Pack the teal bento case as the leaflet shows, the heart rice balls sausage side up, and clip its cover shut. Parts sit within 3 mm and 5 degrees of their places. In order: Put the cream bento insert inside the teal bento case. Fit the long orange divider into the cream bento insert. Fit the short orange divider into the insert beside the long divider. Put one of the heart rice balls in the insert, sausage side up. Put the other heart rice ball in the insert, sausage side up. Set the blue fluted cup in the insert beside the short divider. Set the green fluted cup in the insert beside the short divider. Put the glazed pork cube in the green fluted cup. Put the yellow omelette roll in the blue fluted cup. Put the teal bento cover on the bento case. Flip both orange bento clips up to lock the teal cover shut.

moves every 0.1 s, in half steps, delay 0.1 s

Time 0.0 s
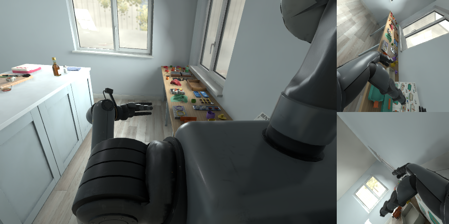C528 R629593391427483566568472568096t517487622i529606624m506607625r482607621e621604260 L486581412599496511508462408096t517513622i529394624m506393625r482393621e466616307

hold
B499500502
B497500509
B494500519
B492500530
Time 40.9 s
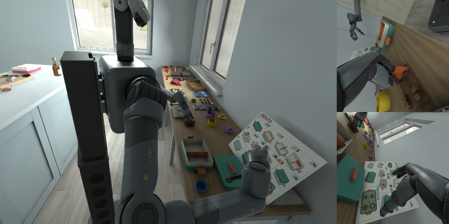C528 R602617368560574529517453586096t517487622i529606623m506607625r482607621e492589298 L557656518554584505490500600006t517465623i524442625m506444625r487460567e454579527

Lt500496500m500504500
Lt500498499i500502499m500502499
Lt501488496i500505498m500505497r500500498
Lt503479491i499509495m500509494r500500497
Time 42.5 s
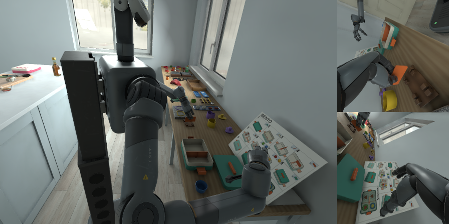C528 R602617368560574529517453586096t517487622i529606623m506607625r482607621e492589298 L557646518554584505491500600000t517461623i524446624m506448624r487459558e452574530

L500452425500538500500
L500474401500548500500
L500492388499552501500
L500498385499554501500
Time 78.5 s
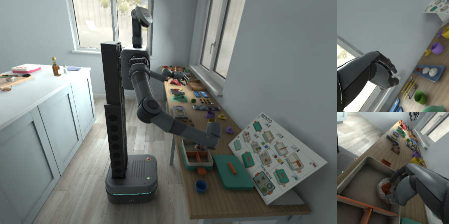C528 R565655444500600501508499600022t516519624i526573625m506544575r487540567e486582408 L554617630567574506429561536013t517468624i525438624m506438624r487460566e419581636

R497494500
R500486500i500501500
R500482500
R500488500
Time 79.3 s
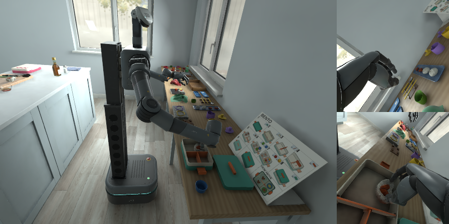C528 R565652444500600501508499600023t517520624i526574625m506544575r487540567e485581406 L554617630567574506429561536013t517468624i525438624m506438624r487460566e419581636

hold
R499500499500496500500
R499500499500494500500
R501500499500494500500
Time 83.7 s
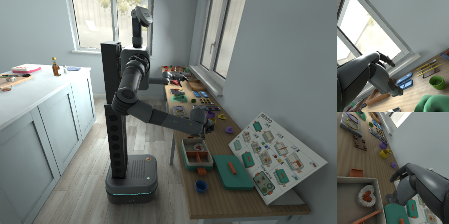C528 R568632442527596504561480576023t517520624i526574625m506544575r487540567e462570399 L554623655559577526428564474042t517493625i527414627m506456573r487460565e422605614

R508472494518548476500 L500524569474448493500m500500502e572556425
R507474495520546478500 L500524567468452493500r500500501e571536453
R507474495523546477500 L500524567464456495500e569524476
R507474495526544477500 L500524567460458497500
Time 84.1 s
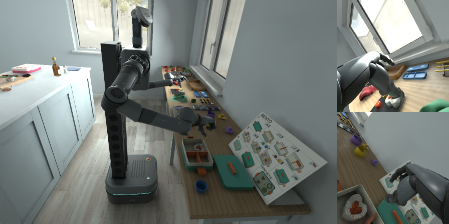C528 R570625440544590505579459546023t517520624i526574625m506544575r487540567e451569400 L553629669552580530447558437053t517501624i528406625m506456575r487459567e436618599

R507474495528542477500 L500524564457460500500
R507474495527540478500e489502504 L500522561456462501500
R507478495524536481500e495506503 L501522559456462504500
R505482497522530484500e492522509 L501524559459462507500
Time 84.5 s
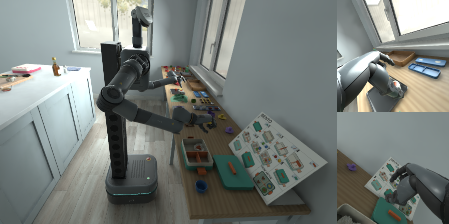C528 R572619439559580506579440511023t517520624i526574625m506544575r487540567e446569401 L553634682545588517470533410054t517502624i528406625m506456575r487460567e450620600

R504486498516522488500e489528512 L500528561461460508500
R503490497512514492500e492520509 L500532561464458508500
R503496500507506495500e496512504 L501544554471462509500
L500556545479466508500
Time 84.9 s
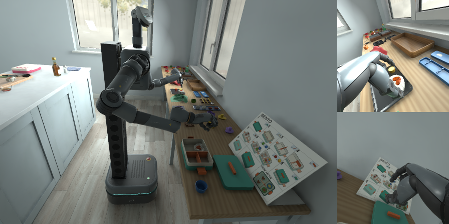C528 R573617439566575507575434492023t517520624i526574625m506544575r487540567e445573403 L553641694538593503498504400054t517502624i528406625m506456575r487460567e467616606

R500500500 L499556528489478506500
L499546513497490503500
L500528503
hold
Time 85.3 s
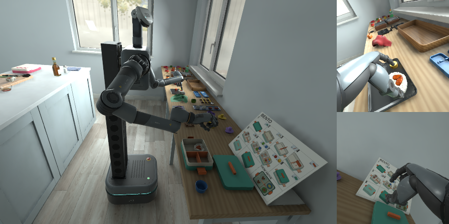C528 R573617439567574506575434492023t517520624i526574625m506544575r487540567e445574403 L553652699534594500511496401054t517502624i528406625m506456575r487460567e476613610

L500500500
L500500500
hold
hold
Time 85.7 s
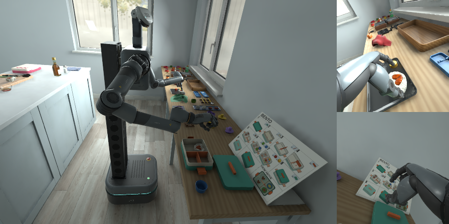C528 R573617439567574506575434492023t517520624i526574625m506544575r487540567e445574403 L553653699534594501511497401054t517502624i528406625m506456575r487460567e476613610

L497512495500498500500
L495524490
L497532492
L500532497
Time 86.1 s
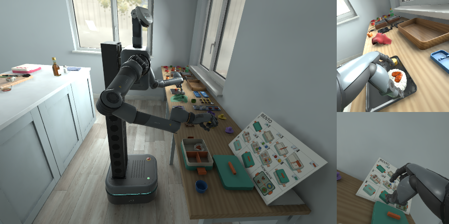C528 R573617439567574506575434492023t517520624i526574625m506544575r487540567e445574403 L552655698534594501512497401054t517502624i528406625m506456575r487460567e475614609

L500528500
L500520500
L500510500
hold
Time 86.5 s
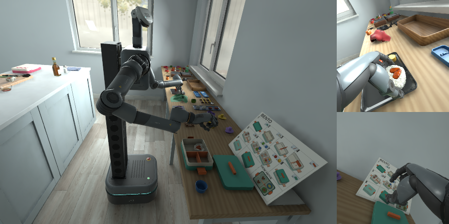C528 R573617439567574506575434492023t517520624i526574625m506544575r487540567e445574403 L552661698534594501512497401054t517502624i528406625m506456575r487460567e475614608

hold
Lt500498500i500501500
Lt500492500i499507500
Lt500489500i499510500
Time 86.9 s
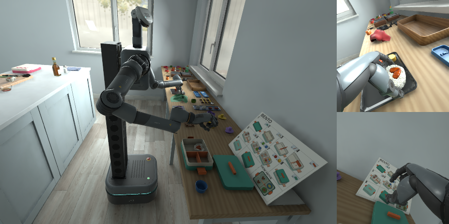C528 R573617439567574506575434492023t517520624i526574625m506544575r487540567e445574403 L552662698534594501512497401053t517501624i528406625m506456575r487460567e475614608

Lt500501500i499510500
L499500501t500496500i500501500m500500499r500500499
Lt500495500i500501500m500500497r500500497
hold
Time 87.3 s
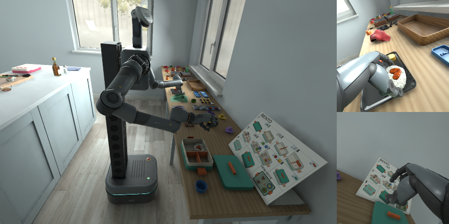C528 R573617439567574506575434492023t517520624i526574625m506544575r487540567e445574403 L552662698534594501512497401046t517498624i527414625m506456574r487460566e475614608

Lm500500497r500500497
Lm500500497r500500497
hold
Lm500500498
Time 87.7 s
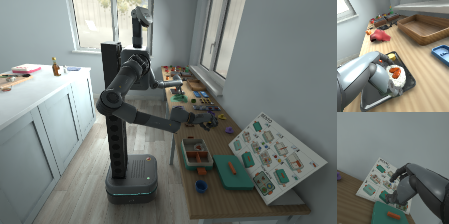C528 R573617439567574506575434492023t517520624i526574625m506544575r487540567e445574403 L552662698534594501512497401045t517496624i527413625m506456571r487459563e475614608

L500496500r500499499
L500478500i500503500
L499458499
L499442499
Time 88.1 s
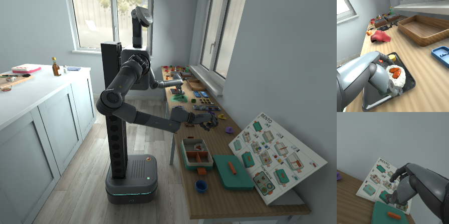C528 R573617439567574506575434492023t517520624i526574625m506544575r487540567e445574403 L552659698534594501512497401044t516495624i527413625m506456569r487459561e475614608

L498434493500502500500
L499428467500514500500t501496500e479506497
L496434438499528501500
L494452410499540501500
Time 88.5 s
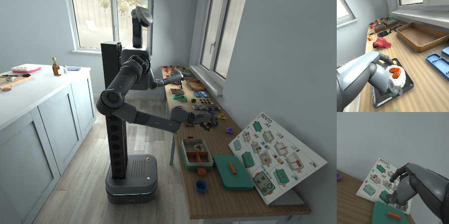C528 R573617439567574506575434492023t517520624i526574625m506544575r487540567e445574403 L552646695534594500508497400043t516495624i527413625m506456569r487459561e473615608

L495472391500550500500t500497500
L494484383500554500500i500503500
L495488381499554501500e432514474
L495488381499554501500e421502502
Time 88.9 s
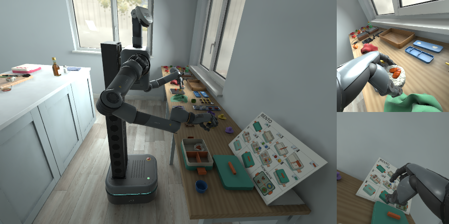C528 R573617439567574506575434492023t517520624i526574625m506544575r487540567e445574403 L551639673532594489474497403043t517494623i527413625m506456569r487459561e461619600

L495488378497556500500i500503500e425498506
L495490378497556500500e440498498
L497488380499556499500
L498488381499554499500t501497500
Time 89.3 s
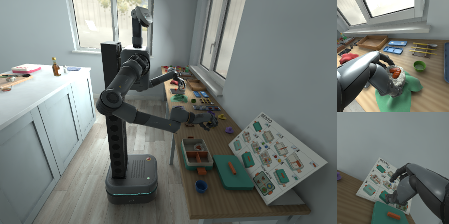C528 R573616439567574506575434492023t517520624i526574625m506544575r487540567e445574403 L549636647524594478439497421042t516494623i527413625m506456569r487459561e447620599

L497490385499552501500i500503500
L497492398499546501500
L498492415497540500500
L499494438497528500500t500496500
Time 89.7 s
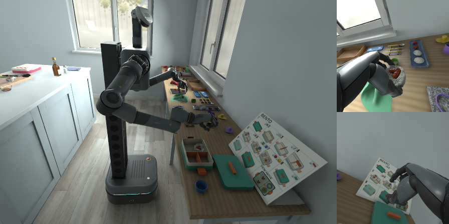C528 R573617439567574506575434492023t517520624i526574625m506544575r487540567e445574403 L548634620513594470412497452042t517494623i527413625m506456569r487459561e440619599

L500496460499518501500
L500498482500510500500
L501500493
Li500504500
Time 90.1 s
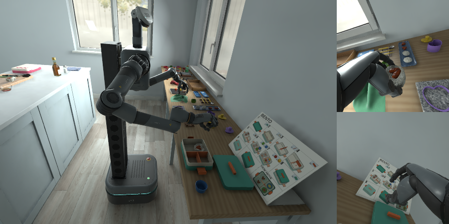C528 R573617439567574506575434492023t517520624i526574625m506544575r487540567e445574403 L548633613510594468407497463042t516493623i527413625m506456569r487459561e439618600

hold
hold
B500500497
B500500489
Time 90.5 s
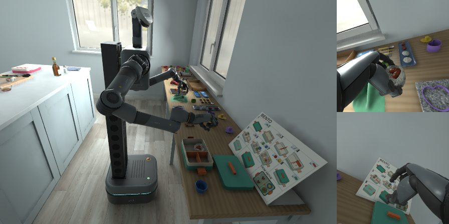C528 R573617439567574506575434492023t517520624i526574625m506544575r487540567e445574403 L548633613510594468407497463042t516493623i527414625m506456569r487459561e439618600

B500500476
R499500499 L500498497 B500500462
B500500451
R497500497 L500498497500502500500 B500500441
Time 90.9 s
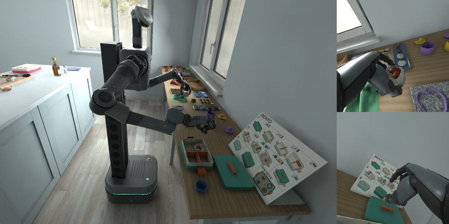C528 R566617429567574501574434486023t517520624i526574625m506544575r487540567e437574403 L555633604507594467405497470042t516493623i527414625m506456569r487459561e443618600

B500500434
R499500499 L500500500 B500500428
R499500499500502500500 B500500424
B500500422
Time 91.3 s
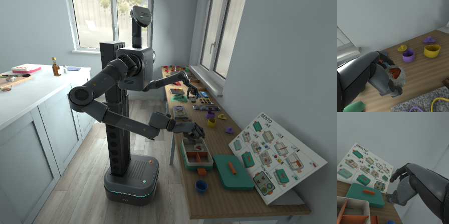C528 R544617406566574488570434472023t517520624i526574625m506544575r487540567e414574407 L569633580500594466400497491042t516493623i527414625m506456569r487459561e458618598

B500500422
B500500424
B500500428
B500500435
